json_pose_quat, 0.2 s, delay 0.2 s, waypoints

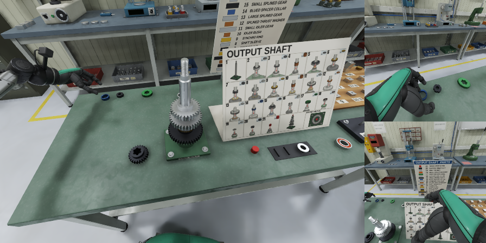R 502 -258 461, 0 61 -79, 100 0 0, 96, tips 15 -12 123, 21 106 124, 4 106 125, -13 107 122, -28 104 102. L 664 446 86, 15 -59 -79, -97 -24 -1, 33, tips 15 -13 124, 15 -80 126, 6 -44 74, -10 -40 66, -21 -39 60. Base. Camera 192 10 432, 66 9 -75, 11 -99 -3
{"right": {"position": [0.502, -0.258, 0.461], "rotation": [0.228, -0.668, -0.670, -0.231], "gripper": 0.096, "thumb": [0.015, -0.012, 0.123], "index": [0.021, 0.106, 0.124], "middle": [0.004, 0.106, 0.125], "ring": [-0.013, 0.107, 0.122], "little": [-0.028, 0.104, 0.102]}, "left": {"position": [0.664, 0.446, 0.086], "rotation": [0.197, 0.744, -0.584, 0.257], "gripper": 0.033, "thumb": [0.015, -0.013, 0.124], "index": [0.015, -0.080, 0.126], "middle": [0.006, -0.044, 0.074], "ring": [-0.010, -0.040, 0.066], "little": [-0.021, -0.039, 0.060]}, "base": [0.000, 0.000, 0.000]}

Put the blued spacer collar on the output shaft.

{"right": {"position": [0.501, -0.258, 0.461]}, "left": {"position": [0.682, 0.482, 0.042], "rotation": [0.187, 0.775, -0.543, 0.263], "gripper": 0.032, "thumb": [0.015, -0.015, 0.124], "index": [0.015, -0.079, 0.125], "middle": [0.005, -0.044, 0.074], "ring": [-0.010, -0.041, 0.066]}, "base": [0.000, 0.000, -0.001]}
